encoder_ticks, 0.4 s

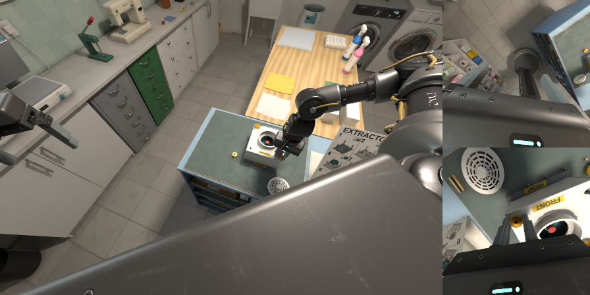R joints 85 62 -120 123 -61 -20 -164, 353 -394 117, 0 0 -100, 77 64 0, 26. L joints -47 137 72 128 -81 32 173, 410 280 453, 0 0 -100, 0 -100 0, 110. Torso joints 942. Base. Head -20 58. Camera 115 -24 743, 50 -18 -85, -34 -94 0
3016,2755,680,3443,1355,1823,184,26,1511,3608,2869,3501,1128,2408,4011,110,942,0,0,2048,1821,2708

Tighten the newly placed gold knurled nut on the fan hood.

3006,2757,694,3441,1349,1821,705,0,1510,3608,2869,3501,1128,2408,4011,110,942,0,0,2048,1823,2708
